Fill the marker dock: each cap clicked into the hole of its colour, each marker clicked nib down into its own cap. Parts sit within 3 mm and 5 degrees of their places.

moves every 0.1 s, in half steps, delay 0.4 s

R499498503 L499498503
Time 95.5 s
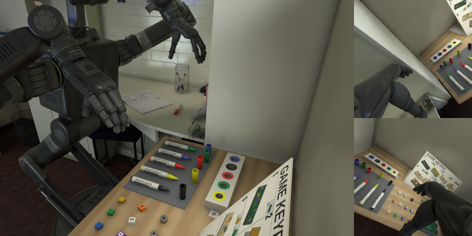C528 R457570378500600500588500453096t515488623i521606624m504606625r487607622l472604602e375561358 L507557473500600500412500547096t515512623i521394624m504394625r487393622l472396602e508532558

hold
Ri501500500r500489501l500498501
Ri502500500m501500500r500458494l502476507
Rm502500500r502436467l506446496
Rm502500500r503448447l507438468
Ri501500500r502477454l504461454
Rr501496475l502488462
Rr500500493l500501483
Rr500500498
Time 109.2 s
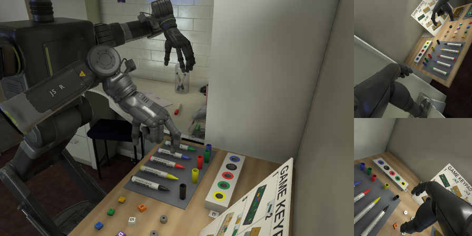C528 R486588378501600499597499474082t515497624i524593626m506597625r490540566l479539560e404566338 L499567482500600499440501580096t515512623i521394624m504394625r487393622l472396602e470542576

R529540500t500503500m500497500
R528540498t500499500i500499500
R526542499t500506499i500497499m500496499r500500499l500500499
R524544500t500501500i500500499m500499500r500501500
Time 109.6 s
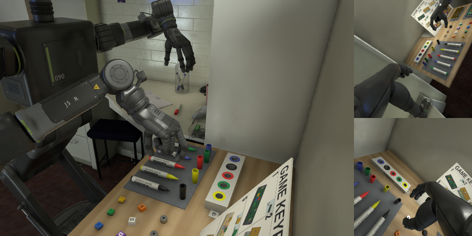C528 R492595379501600500597499474055t515511625i524579626m506582625r490540566l479539560e407569340 L499567482500600499440501580096t515512623i521394624m504394625r487393622l472396602e470542576

R522544501t500504500i500498500m500498500
R520542500t499500500i500501500m500501500r500500501
R515540500l500500501
R511530500t500499500i500501500e502508505
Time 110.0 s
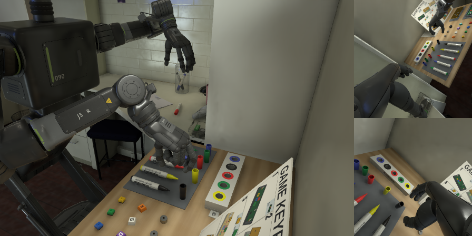C528 R499605379501600499597499474047t515515625i524577625m506577625r490540566l479539560e409573343 L499567482500600499440501580096t515512623i521394624m504394625r487393622l472396602e470542576

R505520498
R501508497
hold
hold
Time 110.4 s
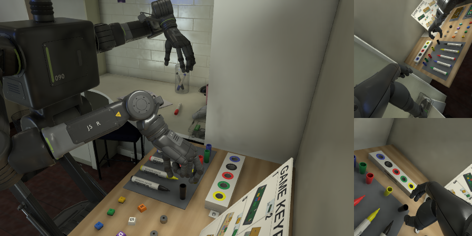C528 R503614379501600499597499474044t515517624i524576625m506576625r490540566l479539559e411577346 L499567482500600499440501580096t515512623i521394624m504394625r487393622l472396602e470542576

hold
R499508498t500505500i500496500m500496500
R499520498
R499528498t500505500i500496500m500496500
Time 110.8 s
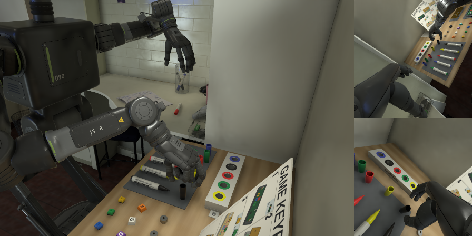C528 R504617379501600499597498474045t515516624i524577625m506577625r490540567l479539560e411578346 L499567482500600499440501580096t515512623i521394624m504394625r487393622l472396602e470542576

R499526498t500504500i500496500m500496500
R497518499t500504500i500496500m500496500
R497510499t500504500i500496500m500496500
Rt500504500i500496500m500496500
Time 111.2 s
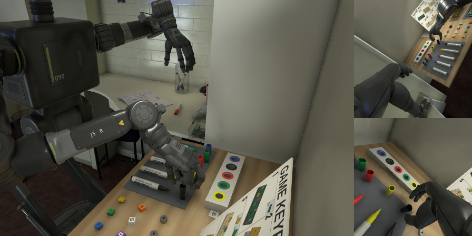C528 R504619379501600499597499474039t515519624i524574625m506574625r490540567l479539560e411579347 L499567482500600499440501580096t515512623i521394624m504394625r487393622l472396602e470542576

Rt500505500i500496500m500496500
Rt500505500i500496500m500496500
Rt500505500i500496500m500496500
Rt500504500i500496500m500496500
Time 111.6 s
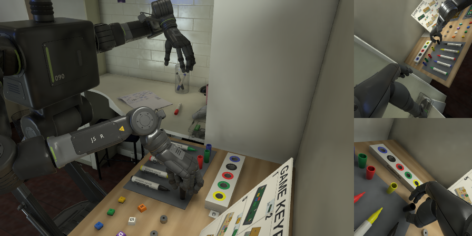C528 R504623379501600499597499474029t515525625i524569625m506569625r490540567l479539560e410581347 L499567482500600499440501580096t515512623i521394624m504394625r487393622l472396602e470542576

Rt500504500i500496500m500496500
Rt500505500i500496500m500496500
Rt500505500i500496500m500496500
Rt499500500i500495500m500501500
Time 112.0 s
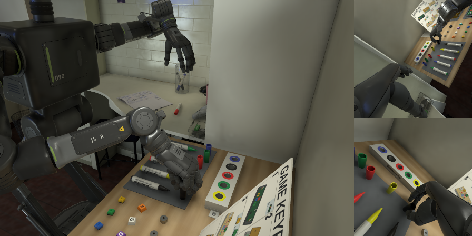C528 R504623379501600499597498474020t515530625i524565625m506564625r490540567l479539560e410581347 L499567482500600499440501580096t515512623i521394624m504394625r487393622l472396602e470542576

R500494500t500506498i500498499m500498499r500500499l500500499
R503488501501500497500t501513496i499496499m500495498r500500497l500500498
R514476511499500494500t502518494i499495498m500493497l501500497
R530464524499500492500t501513496i499495498m500494498r500500497
